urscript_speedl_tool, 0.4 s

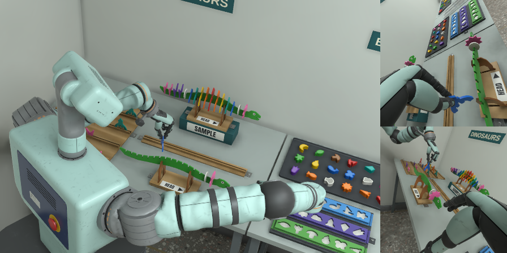R 292 1182 1042, -45 89 2, -29 -17 94, 81, tips 13 -10 103, 18 89 104, 3 90 105. L -9 1174 1321, -2 100 0, -98 -2 -21, 0, tips 13 -31 105, 14 -44 106, 5 -37 56. Base. Camera 1354, 5 65 76, 100 -7 0

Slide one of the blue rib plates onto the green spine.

speedl(in_tool([0.000, -0.001, 0.000, 0.00, 0.00, 0.00]), a=5) # right
rq_move(0) # right
set_thumb([0.000, 0.000, 0.000]) # right
set_index([0.000, 0.000, 0.000]) # right
set_middle([0.000, 0.000, 0.000]) # right
speedl(in_tool([0.130, -0.128, -0.025, 0.00, -0.03, 0.71]), a=5) # left
rq_move(255) # left
set_thumb([0.000, 0.000, 0.000]) # left
set_index([0.000, 0.000, 0.000]) # left
set_middle([0.000, 0.000, 0.000]) # left
set_base([0.000, 0.000, 0.000])
